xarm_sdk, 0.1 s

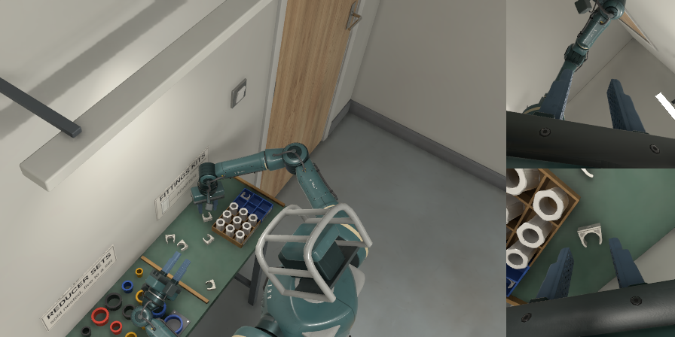R 542 -241 78, 0 -1 -100, 61 79 -1, 43. L 444 30 200, -1 -94 34, 47 29 83, 42. Base. Camera -111 683 1764, 29 -55 -78, -83 -55 8
right.set_servo_cartesian([542.4, -241.4, 77.7, -179.7, 0.2, 142.6])
right.set_gripper_position(332)
left.set_servo_cartesian([444.5, 29.9, 200.2, 68.0, 26.3, -10.6])
left.set_gripper_position(324)
base.move(0.0, 0.0, 0.0)

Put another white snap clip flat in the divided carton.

right.set_servo_cartesian([542.6, -242.4, 70.7, -179.7, 0.1, 142.7])
left.set_servo_cartesian([444.6, 30.0, 200.1, 68.0, 26.3, -10.6])
base.move(-0.1, -0.1, 0.0)
